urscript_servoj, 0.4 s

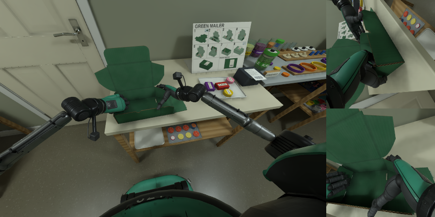R joints 31 45 -40 110 52 -41 70, 521 -61 55, 0 80 -60, 98 -12 -15, 96, tips 15 -37 105, 21 130 107, 4 130 108, -13 131 104, -31 125 83. L joints 34 51 -45 118 44 -49 -40, 510 128 32, 60 15 -79, -18 98 5, 30, tips 15 -24 124, 21 -69 126, 4 -70 125, -13 -66 121, -27 -66 109. Torso joints 233. Base. Head -11 45. Camera 136 -16 476, 59 -14 -79, -19 -98 3
servoj([0.5433, 0.7891, -0.6921, 1.9130, 0.9082, -0.7182, 1.2250]) # right
rq_move(0) # right
set_thumb([0.015, -0.037, 0.105]) # right
set_index([0.021, 0.130, 0.107]) # right
set_middle([0.004, 0.130, 0.108]) # right
set_ring([-0.013, 0.131, 0.104]) # right
set_little([-0.031, 0.125, 0.083]) # right
servoj([0.5975, 0.8964, -0.7817, 2.0612, 0.7607, -0.8485, -0.7028]) # left
rq_move(175) # left
set_thumb([0.015, -0.024, 0.124]) # left
set_index([0.021, -0.069, 0.126]) # left
set_middle([0.004, -0.070, 0.125]) # left
set_ring([-0.013, -0.066, 0.121]) # left
set_little([-0.027, -0.066, 0.109]) # left
set_torso([0.233])
set_base([0.000, 0.000, 0.0000])
set_head([-0.1931, 0.7833])

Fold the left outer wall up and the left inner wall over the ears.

servoj([0.5600, 0.7901, -0.7221, 1.8798, 0.9912, -0.6785, 1.1168]) # right
set_thumb([0.005, -0.032, 0.108]) # right
set_index([0.022, 0.129, 0.108]) # right
set_ring([-0.013, 0.131, 0.105]) # right
servoj([0.5996, 0.8917, -0.7828, 2.0584, 0.7531, -0.8534, -0.6989]) # left
rq_move(179) # left
set_thumb([0.015, -0.025, 0.124]) # left
set_index([0.021, -0.068, 0.125]) # left
set_ring([-0.012, -0.065, 0.121]) # left
set_base([0.000, 0.000, 0.0001])
